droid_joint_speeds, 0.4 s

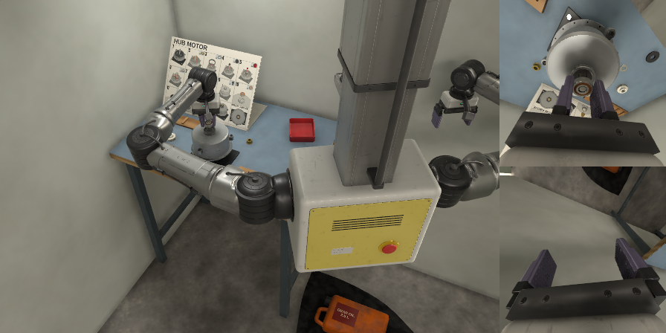R joints 101 82 -91 118 96 -98 37, 400 -434 1022, 0 0 -100, 0 100 0, 94. L joints 85 55 -80 90 87 -96 30, 563 365 975, 0 0 -100, 9 100 0, 29. Torso joints 272. Base. Camera -668 272 1922, 72 -3 -69, -8 -100 -4

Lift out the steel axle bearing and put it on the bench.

[0.00, 0.00, 0.00, 0.00, 0.00, 0.00, 0.00, 0.00, 0.02, 0.15, 0.06, -0.08, 0.01, -0.07, -0.23, 1.00, 0.000, 0.000, 0.000, 0.000]
